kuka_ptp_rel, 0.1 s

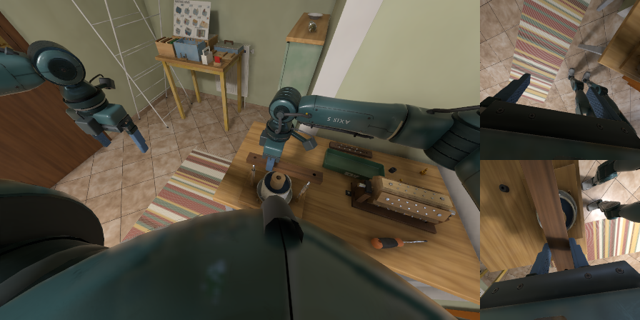R joints 84 19 -93 95 -96 86 -3, 433 -25 215, -1 0 -100, -98 18 1, 35. L joints -15 100 14 119 98 -85 32, 349 394 302, 0 0 -100, 0 -100 0, 110. Torso joints 508. Base. Camera 103 14 629, 61 12 -79, 19 -98 0

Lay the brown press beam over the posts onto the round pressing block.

R: PTP_REL {A1 -0.05, A2 0.00, A3 -0.04, A4 0.02, A5 -0.06, A6 -0.05, A7 0.02}
R: GRIP(0.0)
L: PTP_REL {A1 0.07, A2 -0.06, A3 -0.02, A4 0.03, A5 -0.03, A6 -0.06, A7 0.02}
